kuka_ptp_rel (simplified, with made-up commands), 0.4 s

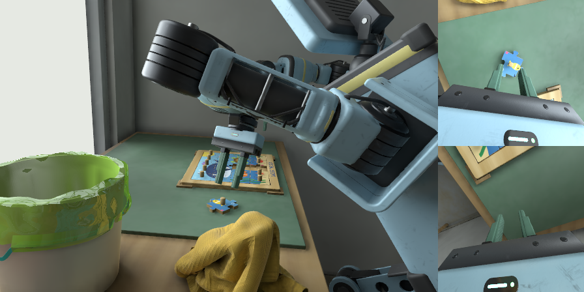R joints 144 44 -99 96 101 -91 123, 560 -237 100, 0 -1 -100, 94 33 0, 33. L joints 155 41 -112 134 103 -98 1, 380 238 70, -2 40 -91, 100 7 1, 33. Torso joints 230. Base. Camera -9 836 348, 55 -79 -26, -81 -58 4

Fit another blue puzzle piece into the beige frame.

L: PTP_REL {A1 -1.85, A2 1.16, A3 -1.55, A4 0.69, A5 -3.17, A6 0.79, A7 0.00}
